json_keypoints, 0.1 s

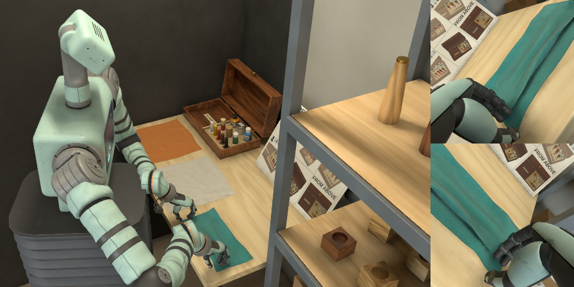R 380 -138 22, -1 -1 -100, 92 39 -1, 18, tips 12 24 105, 18 54 105, 3 54 105. L 288 63 23, 0 1 -100, -98 -22 0, 18, tips 13 -24 104, 18 -55 105, 3 -55 105. Base. Camera 313 -1149 1218, 5 81 -59, 100 -6 0
{"right": {"points": [380.3, -137.7, 142.3, 362.3, -145.8, 22.4, 396.8, -131.0, 22.1], "thumb": [12.2, 24.1, 104.7], "index": [17.6, 54.1, 105.0], "middle": [3.2, 54.4, 105.3]}, "left": {"points": [288.2, 62.3, 142.5, 269.5, 58.9, 22.6, 306.5, 67.3, 22.5], "thumb": [12.6, -24.1, 104.1], "index": [17.5, -54.7, 105.3], "middle": [3.3, -54.7, 104.8]}, "base": [0.0, 0.0, 0.000]}

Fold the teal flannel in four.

{"right": {"points": [380.7, -137.2, 136.8, 362.9, -145.3, 16.9, 397.3, -130.6, 16.7], "thumb": [12.9, 24.3, 103.9], "index": [17.9, 55.0, 104.8], "middle": [3.2, 54.7, 105.9]}, "left": {"points": [286.9, 62.2, 137.3, 268.3, 57.8, 17.3, 305.5, 66.2, 17.3], "thumb": [12.4, -23.9, 104.1], "index": [17.5, -54.8, 105.3], "middle": [3.4, -54.7, 104.8]}}
